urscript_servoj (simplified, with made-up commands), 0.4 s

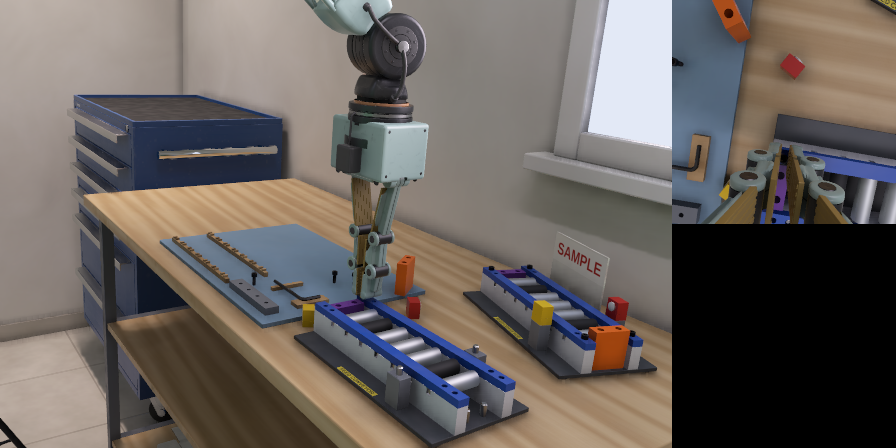R joints 13 67 66 0 47 166, 995 -217 79, 0 0 -100, 3 -100 0, 8. Torso joints 264. Base. Camera 421 -951 429, 55 79 -27, 83 -56 6
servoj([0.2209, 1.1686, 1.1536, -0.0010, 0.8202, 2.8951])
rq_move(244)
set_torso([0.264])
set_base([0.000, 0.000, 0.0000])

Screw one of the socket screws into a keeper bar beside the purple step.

servoj([0.2209, 1.1688, 1.1524, -0.0017, 0.8198, 2.9531])
rq_move(222)
set_base([0.000, 0.000, -0.0001])
